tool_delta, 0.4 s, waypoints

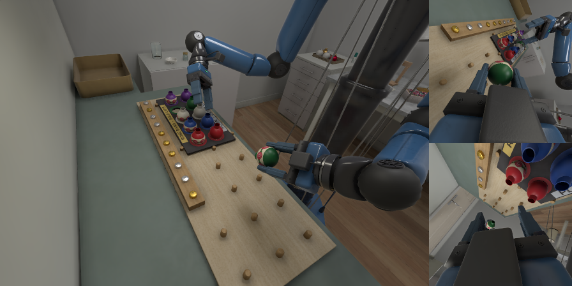R -14 341 586, 17 66 -73, 43 62 66, 75. L 156 335 333, -60 45 66, 36 -59 72, 52. Base. Camera 511, 4 66 75, 100 -7 0

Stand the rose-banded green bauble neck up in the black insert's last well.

R438469550531460508500 L532543592462532496495 B500500500
